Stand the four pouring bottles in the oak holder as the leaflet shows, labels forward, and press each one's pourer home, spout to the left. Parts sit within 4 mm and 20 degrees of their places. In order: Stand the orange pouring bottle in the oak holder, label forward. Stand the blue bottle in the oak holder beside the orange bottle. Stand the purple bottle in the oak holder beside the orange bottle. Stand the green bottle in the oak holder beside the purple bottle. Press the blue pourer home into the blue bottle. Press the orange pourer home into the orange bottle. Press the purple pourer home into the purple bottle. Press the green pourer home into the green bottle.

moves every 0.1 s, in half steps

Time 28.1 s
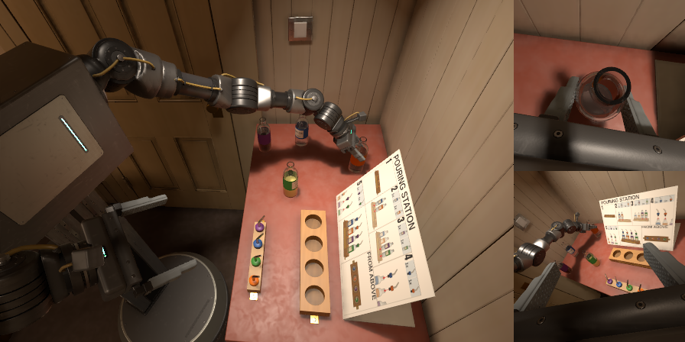C551 R460608309573540555546531417110e396606217 L581713438564576486478500402053e476644445

hold
hold
L500484500
L498468497500498500500
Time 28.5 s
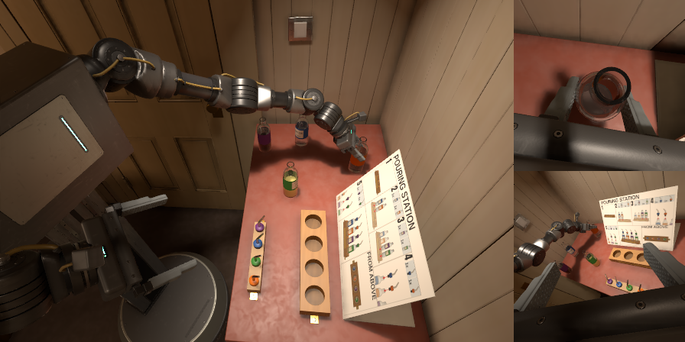C551 R460608309573540555546531417110e396606217 L581713438564576486478500402053e476644445

L484446487500494500500e464524528
L463434475500488500500
L437438456499478498500
L420450439499470498500
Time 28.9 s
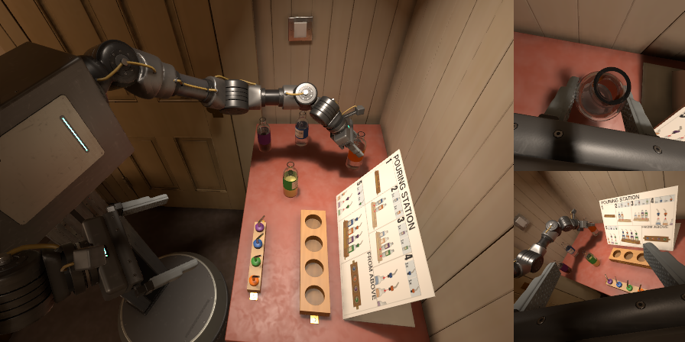C551 R460608309573540555546531417110e396606217 L575701434564576491487500401053e467650451

L413468422499466498500e433564489
L420476412499464498500e448560465
L431486402500462500500e466550453
L438492395500462500500e486534453
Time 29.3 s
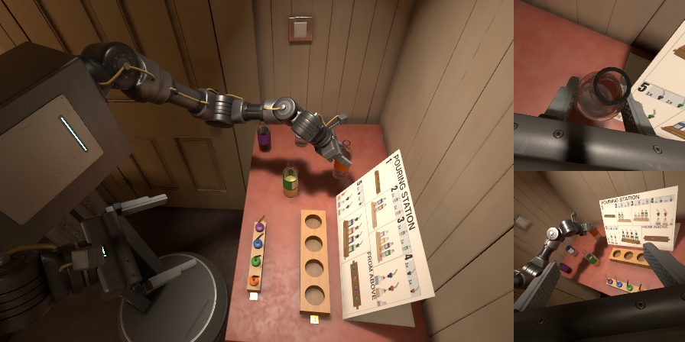C551 R460608309573540555546531417110e396606217 L560696418565576507510500401053e456661447

L442496391500464500500
L447500388500464500500
L452500387499464498500
L453502389497464500500
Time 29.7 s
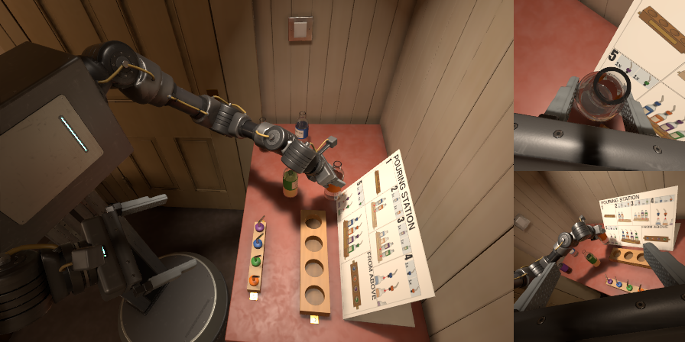C551 R460608309573540555546531417110e396606217 L549696397561575523535500406053e461662438

L451502390498466501500
L450500388500466500500
L447496391500466500500
L446492393500466500500
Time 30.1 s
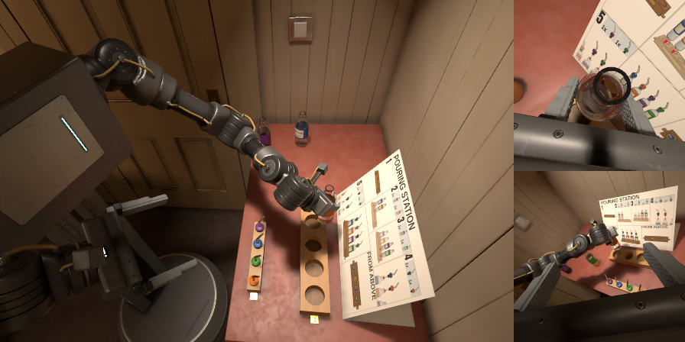C551 R460608309573540555546531417110e396606217 L541697378556575535553500415053e470660422

L445494402498470501500
L451500417500474500500
L467514450500484500500
L485524479
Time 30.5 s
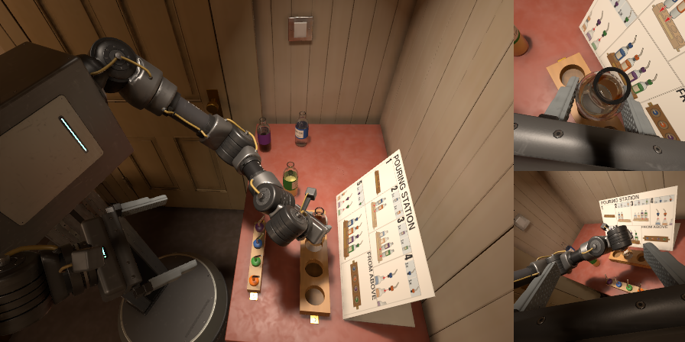C551 R460608309573540555546531417110e396606217 L530697359547576546570500428053e472659404

L496522498
hold
hold
hold
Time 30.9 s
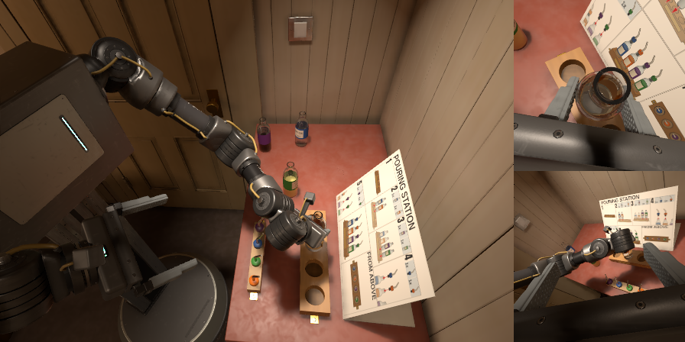C551 R460608309573540555546531417110e396606217 L530700359547576546570500429053e471659404

hold
hold
L498510501
L498522501500498500500
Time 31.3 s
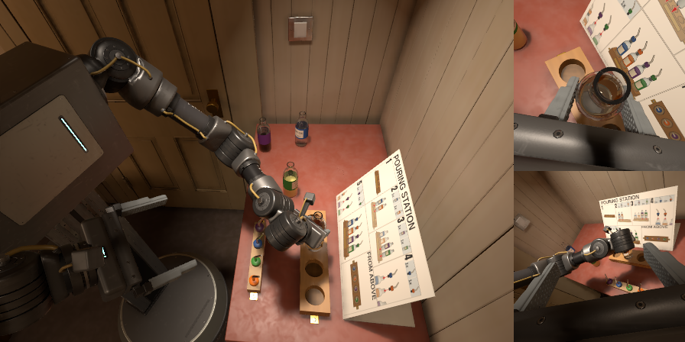C551 R460608309573540555546531417110e396606217 L530700359547576546570500428053e471660404

L497536500
L499540498
L499538498
L500530500
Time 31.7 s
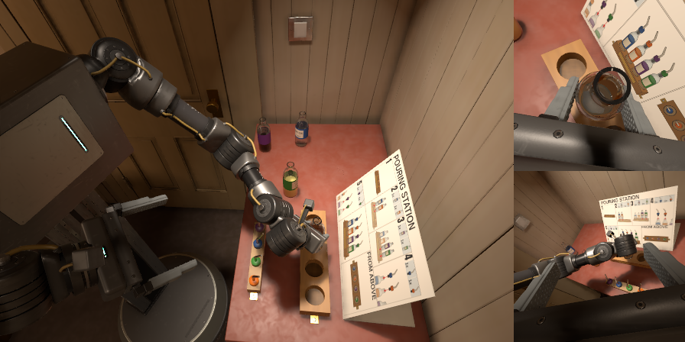C551 R460608309573540555546531417110e396606217 L530708359546576546571500429053e470660403

L500516500
hold
hold
hold
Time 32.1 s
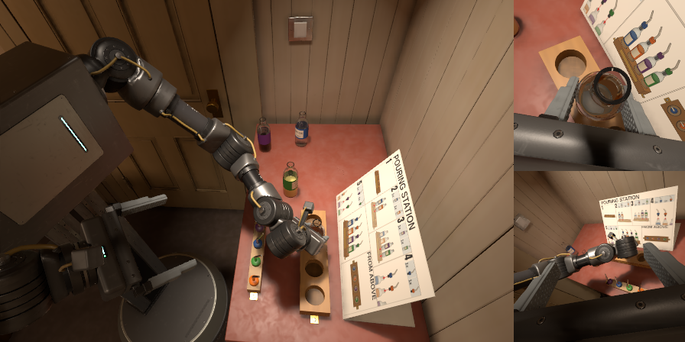C551 R460608309573540555546531417110e396606217 L530710358546576546571500429053e470661402

L498502501500500500515
hold
hold
hold
